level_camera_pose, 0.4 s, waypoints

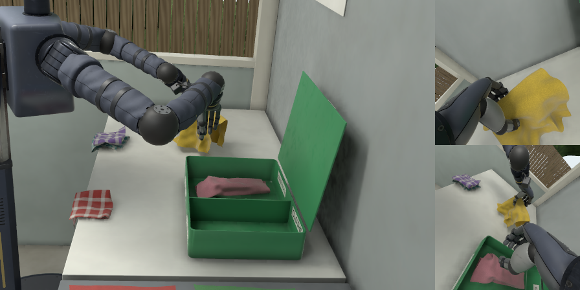R -1 630 1561, 0 100 0, -4 0 100, 26, tips 15 26 124, 21 67 125, 4 67 125, -12 67 122, -28 69 109. L 4 675 1870, 22 97 13, -84 26 -48, 48, tips 16 -10 124, 21 -74 125, 4 -73 125, -12 -71 122, -27 -69 109. Base. Camera 832, 3 39 92, 100 -8 0
R500658640500600500496500600026t500500500i500500500m500500500r500500500l500500500 L501669718522597513416526452048t500500500i500500500m500500500r500500500l500500500 B500500500

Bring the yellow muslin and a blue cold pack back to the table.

R500657640500600500496500600025m500499500 L499679714522597514417526450033t500474496i501513497m500507498r500503500l500501500
